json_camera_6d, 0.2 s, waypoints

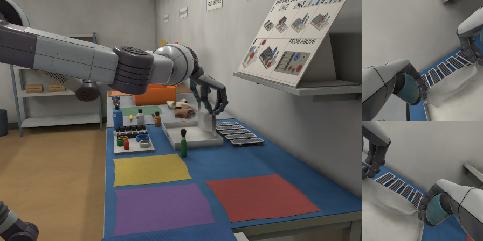R 139 -44 1420, 6 96 26, 98 -11 19, 0, tips 22 47 152, 30 67 154, 6 69 153. L 97 -106 1605, 7 96 26, -98 11 -18, 0, tips 21 -47 153, 30 -65 155, 5 -62 153. Base. Camera 455, -2 -97 -25
{"right": {"position": [0.139, -0.044, 1.420], "rotation": [-0.208, -0.241, 0.948, 0.976, -0.113, 0.186], "gripper": 0.000, "thumb": [0.022, 0.047, 0.152], "index": [0.030, 0.067, 0.154], "middle": [0.006, 0.069, 0.153]}, "left": {"position": [0.097, -0.106, 1.605], "rotation": [0.199, 0.243, -0.949, -0.978, 0.115, -0.176], "gripper": 0.000, "thumb": [0.021, -0.047, 0.153], "index": [0.030, -0.065, 0.155], "middle": [0.005, -0.062, 0.153]}, "base": [0.000, 0.000, 0.000]}

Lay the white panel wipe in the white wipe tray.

{"right": {"position": [0.134, -0.034, 1.421], "rotation": [-0.208, -0.243, 0.947, 0.974, -0.136, 0.179], "gripper": 0.000, "thumb": [0.023, 0.050, 0.151], "index": [0.030, 0.064, 0.153], "middle": [0.006, 0.068, 0.153]}, "left": {"position": [0.091, -0.095, 1.606], "rotation": [0.199, 0.239, -0.950, -0.976, 0.136, -0.170], "gripper": 0.000, "thumb": [0.022, -0.053, 0.151], "index": [0.029, -0.060, 0.152], "middle": [0.006, -0.061, 0.153]}, "base": [0.000, 0.000, 0.000]}
